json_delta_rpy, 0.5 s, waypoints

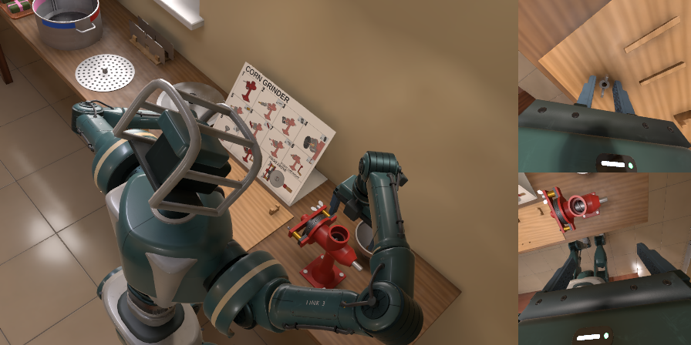R 340 -241 1208, 0 0 -100, 0 -100 0, 110. L 357 403 804, -1 1 -100, 72 -69 -1, 32. Base. Camera -320 -521 2154, 48 43 -76, 74 -66 10

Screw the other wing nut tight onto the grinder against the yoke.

{"left": {"position": {"x": -0.1, "y": -0.1, "z": 0.0}, "rotation": {"roll": 0.3, "pitch": -0.4, "yaw": 0.0}, "grip": 0.00}, "base": {"forward": -0.1, "left": 0.0, "turn_left": 0.0}}
